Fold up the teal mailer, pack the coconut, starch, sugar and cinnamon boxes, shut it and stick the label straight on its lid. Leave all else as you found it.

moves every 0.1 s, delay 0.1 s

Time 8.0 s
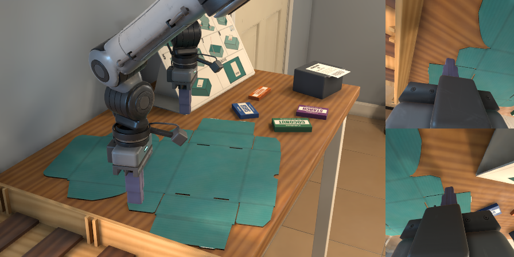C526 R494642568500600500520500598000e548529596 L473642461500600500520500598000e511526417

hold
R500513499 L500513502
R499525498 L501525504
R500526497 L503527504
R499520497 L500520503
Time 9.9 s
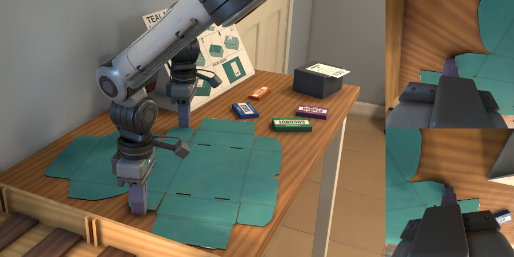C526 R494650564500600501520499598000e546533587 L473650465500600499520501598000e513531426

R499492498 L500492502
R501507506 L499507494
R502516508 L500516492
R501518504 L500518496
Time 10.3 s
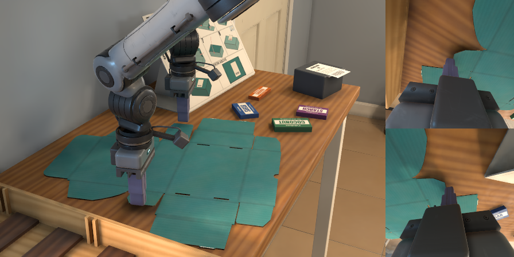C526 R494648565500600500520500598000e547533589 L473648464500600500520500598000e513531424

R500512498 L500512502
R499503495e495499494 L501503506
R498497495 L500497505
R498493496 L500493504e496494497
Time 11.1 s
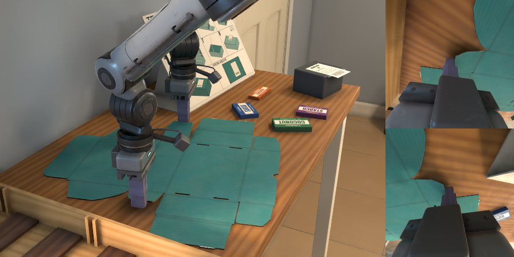C526 R493645562500600501520499598000e545530590 L474645467500600499520501598000e511528423

R494479473 L506479527
R494485469 L507484531
R494494467 L507494533
R494501471499500500500 L506501530501500500500
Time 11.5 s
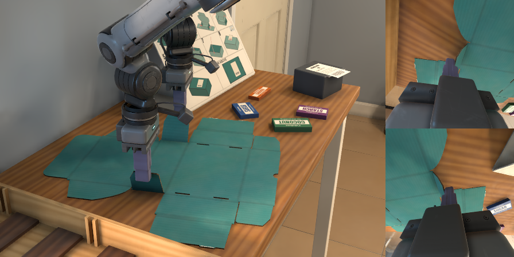C526 R491638553500600500520500598000e543529588 L476638476500600500520500598000e510527425

R494506473496500501500 L506506528504500500500
R495510476494500501500 L505511524506500499500e503504514
R497515480493500501500 L505515519507500498500
R497519484492500502500 L503518516507500498500
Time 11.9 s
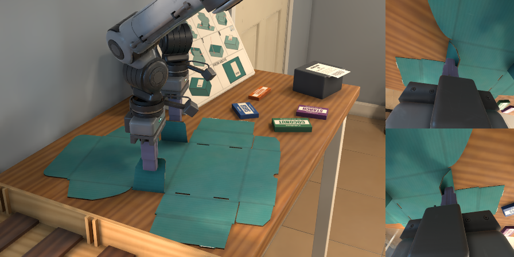C526 R488640540499600494520506598000e541533579 L478641489501600506520494598000e511529435

R498523489492500502500 L503523510507500499500
R499523495493500502500 L502524506507500499500
R500515497 L501516502505500499500
hold
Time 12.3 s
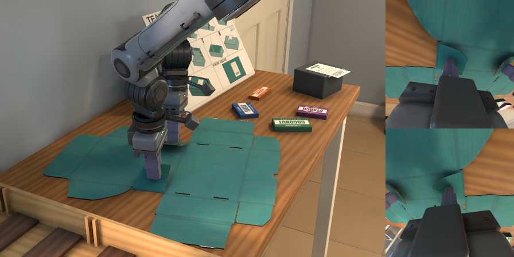C526 R488649536497599484520516597000e543536575 L479649493503599516520484597000e515533439

R500501500
hold
hold
hold
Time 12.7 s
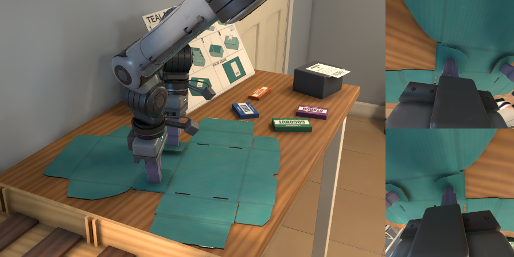C526 R488650536496599483519517597000e543537575 L479650494504598517520482596000e515534440

hold
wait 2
R500497500 L500497500499500500500
R500483499504500499500e494491506 L500483501495500501500
R499468498509500498500e489485508 L500468502491500502500
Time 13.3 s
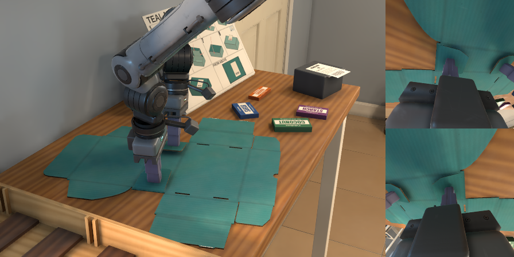C526 R488649536497599484520516597000e542535576 L479649494504599516520484597000e514532439

R498459498511500497500e487483505 L499459502489500503500
R499459498511500497500 L501459502489500502500
R499473499507500499500 L501474501493500501500
L500492500
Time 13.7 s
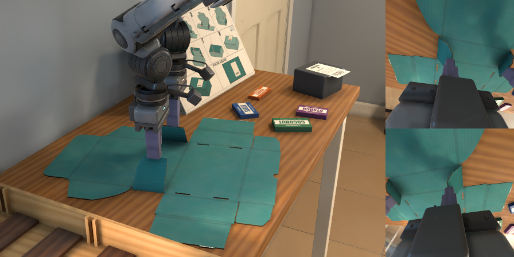C526 R487632534499600499520501598000e538529578 L479632495500600501520499598000e509526437

hold
R500500499 L500500500
hold
hold
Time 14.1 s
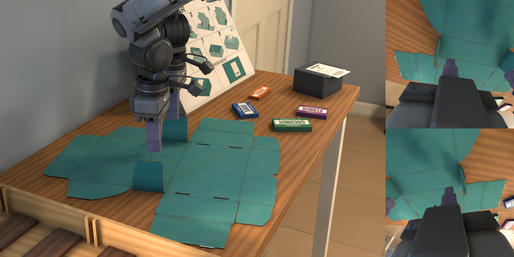C526 R488632535500600500520500598000e538529578 L479632495500600500520500598000e509526438

hold
hold
hold
R516501499 L515501494
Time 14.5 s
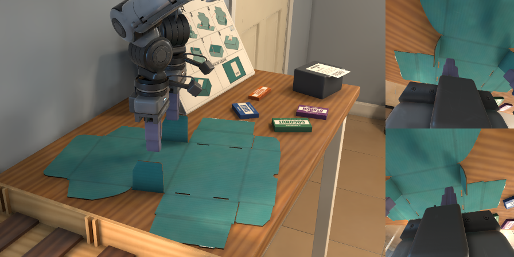C526 R487632535500600500520500598000e538529578 L479632494500600500520500598000e509526438

R533502499 L531502488
R546505501 L542505481e505507466
R548505505 L542505478e506506465
R548506510 L540506472e509506462
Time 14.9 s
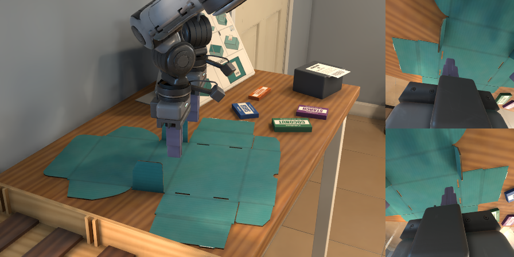C526 R502633535499600500520500598000e544532585 L493633488500600500520500598000e511528428

R549507515500500499500 L539507467e511505461
R548507517 L537507465e512503461
R547507517 L536507466e514502463
R547507517 L537507465e515501464
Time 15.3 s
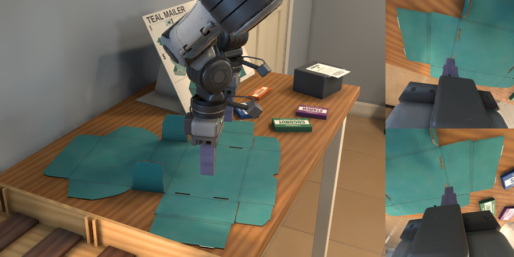C526 R526636542500600500520500598000e559534601 L512636472500600500520500598000e517530407

R547508518 L536508465e516500466
R542514521 L530514465e517500469
R536520523 L524520465e517500473
R526524521 L515524470e514502482
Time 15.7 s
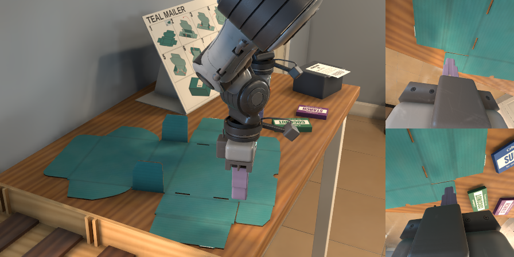C526 R543641550500600500520500598000e569533609 L524641459500600500520500598000e522530396

R514525516 L506525479e509504492
R505524509 L501524490
R501520501 L501520498
R500511498 L501511501
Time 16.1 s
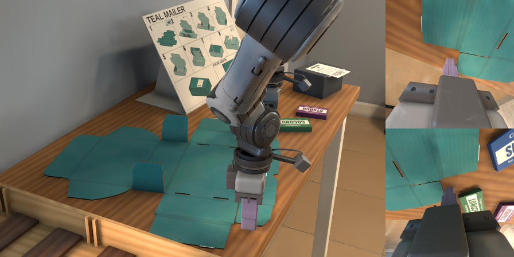C526 R549651556500600500520500598000e575534612 L527651451500600500520500598000e527532391

L500503501
hold
hold
R499501494e495501496 L501502506
R498501490e493503494 L502501510
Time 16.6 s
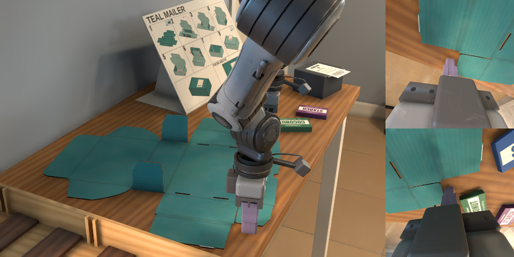C526 R549653555500600501520499598000e574535610 L528653451500600499520501598000e527534393

R498501489 L502501511
R501501502500500500510 L500500498
R500500500500500500505
R500500500
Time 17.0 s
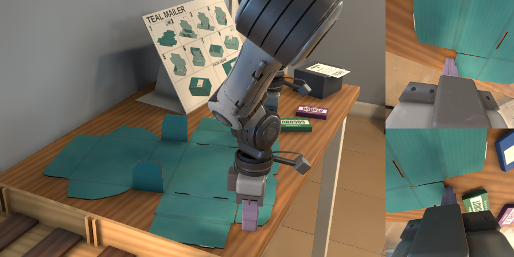C526 R548653554500600500520500598000e573536609 L528653453500600500520500598000e527534393

hold
hold
hold
hold
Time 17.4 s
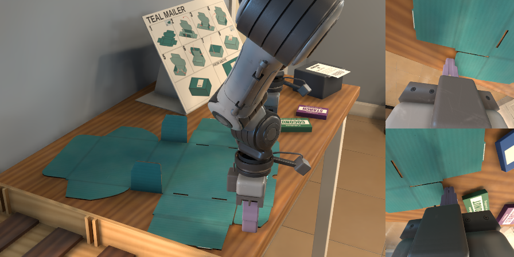C526 R548653554500600500520500598000e573536609 L528653452500600500520500598000e527534393

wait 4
R499500496 L498501502
R499501492 L497501504500501500500
R499501493500501500500 L496501504
R499500495 L497500504
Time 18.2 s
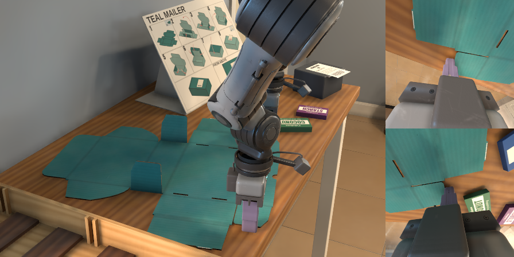C526 R548653553500600501520499598000e573536608 L528653453500600499521501598000e527534394

R499494495 L497494504
R499487494 L499487505
R498480492 L501481508
R498480492 L502480509
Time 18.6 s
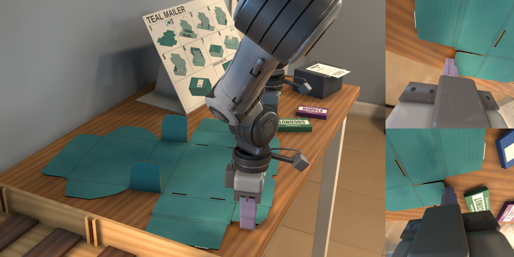C526 R548649552500600501521499598000e573535610 L527649453500600499521501598000e526532392

R499492499 L500492502
R501507507 L498507494
R502517508 L499517492e501502501
R501518504 L500518496
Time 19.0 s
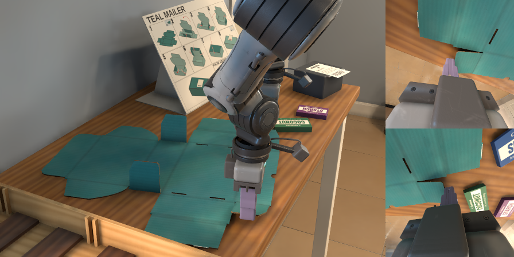C526 R548648553500600501521499598000e574535610 L526648452500600500521500598000e527532392

R500511498 L500511503
R499504495e495502495 L502504506
R499498496 L501498504
R498493496 L500493504
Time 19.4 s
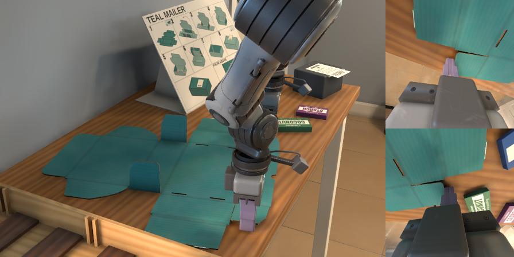C526 R548652553500600501521499598000e573536609 L527652453500600500521500598000e527534394

R498486494 L501486506
R498479490 L501479509
R497476485 L503476515
R496476479 L504476521
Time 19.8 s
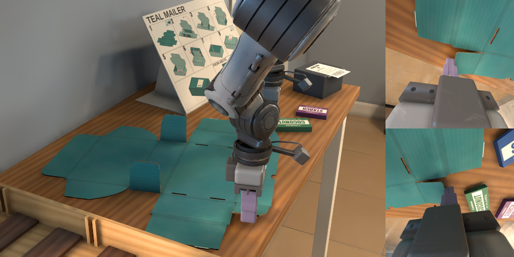C526 R548647551500600501521499598000e573535610 L527647454500600499521501598000e526532392

R494479474 L505479527e492501514
R493484470 L506484531e491504520
R493494468 L507494533
R494501470499499500500e486510479 L507501530
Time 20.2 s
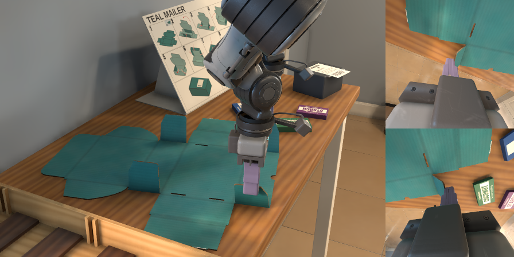C526 R546637541500600501521499598000e569536606 L529637464500600500521500598000e523532398

R495506472496499501500e491507485 L506506527503500499500
R494510476494500501500 L505510524507500499500
R496515480493500501500 L504515519508500499500
R497519484492500502500 L504519515507500498500
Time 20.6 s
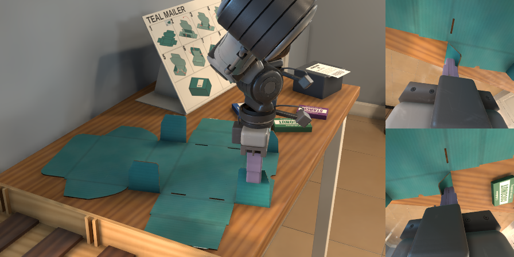C526 R543641528499600494521506598000e565541598 L532641477501600506521494598000e524537405

R499523489492500502500 L503522512507500498500
R499523494493500501500 L502523507507500499500
R500515497495500501500 L501515501505500499500
hold
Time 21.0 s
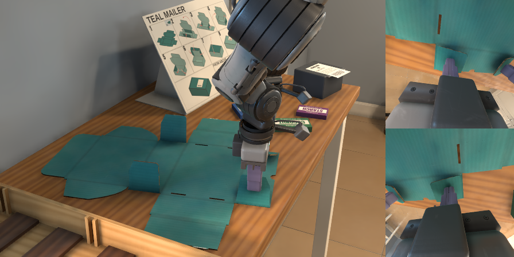C526 R542650523497599484520517597000e568543598 L533650482504599516521484596000e527540406

L499501500
hold
hold
hold
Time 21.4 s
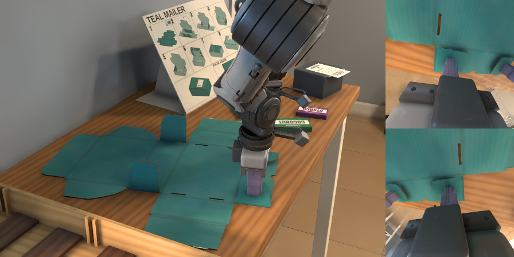C526 R542650524496598483520518596000e569543598 L533650482504599517521483596000e527540405

hold
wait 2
R500498500501500500500 L500497500499500501500e497497502
R500484499505500499500 L500483501495500501500e492495505
R499468498509500498500e485497494 L501468502491500502500e489495510
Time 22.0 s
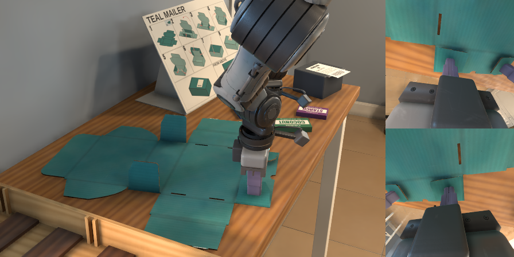C526 R542650524496599483520517596000e568543598 L533650482503599516521484596000e526540406

R498458498511500497500e480497488 L500459503489500502500e488495515
R498458498511500497500e481499483 L500459503490500502500e489496520
R499474499507500499500e487500487 L500474502493500502500
R500492500 L500491500
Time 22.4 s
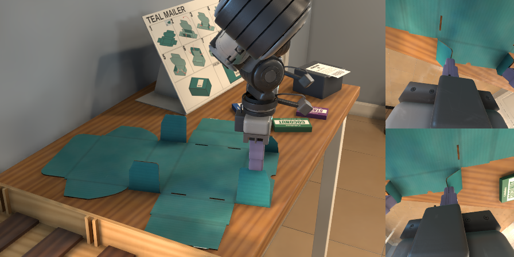C526 R542632522500600498521502598000e561542593 L533632483500600502521498598000e521537413

hold
hold
hold
hold
